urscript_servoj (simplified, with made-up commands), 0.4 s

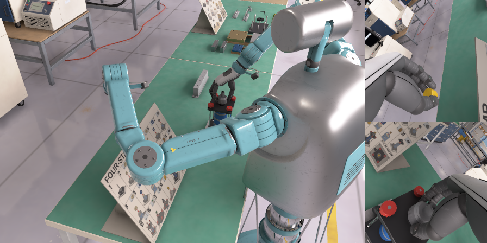R joints 125 32 -134 121 62 -25 56, 433 -74 999, 0 0 -100, 63 78 0, 37, tips 15 20 124, 24 72 126, 7 72 125. L joints 68 69 -40 100 81 -78 5, 511 383 1117, 0 0 -100, -94 34 0, 12, tips 15 -31 124, 24 -56 125, 6 -61 125. Torso joints 338. Base. Camera -309 844 1783, 58 -54 -62, -68 -74 0
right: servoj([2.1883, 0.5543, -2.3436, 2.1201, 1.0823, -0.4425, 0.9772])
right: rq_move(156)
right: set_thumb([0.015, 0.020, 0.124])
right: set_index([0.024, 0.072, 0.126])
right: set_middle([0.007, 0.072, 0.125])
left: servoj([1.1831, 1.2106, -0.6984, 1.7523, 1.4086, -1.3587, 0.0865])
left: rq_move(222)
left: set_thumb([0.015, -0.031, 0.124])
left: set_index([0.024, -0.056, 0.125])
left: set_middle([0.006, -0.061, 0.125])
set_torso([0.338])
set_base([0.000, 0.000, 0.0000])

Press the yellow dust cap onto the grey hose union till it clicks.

right: servoj([2.0898, 0.6101, -2.2193, 2.1530, 1.0073, -0.6185, 1.0752])
right: rq_move(204)
right: set_thumb([0.017, 0.042, 0.119])
right: set_index([0.023, 0.060, 0.123])
right: set_middle([0.006, 0.062, 0.122])
left: servoj([1.1809, 1.2111, -0.6990, 1.7536, 1.4077, -1.3564, 0.0874])
left: rq_move(255)
left: set_thumb([0.015, -0.044, 0.120])
left: set_index([0.024, -0.053, 0.124])
left: set_middle([0.006, -0.051, 0.120])
set_torso([0.339])
set_base([0.000, 0.000, -0.0001])
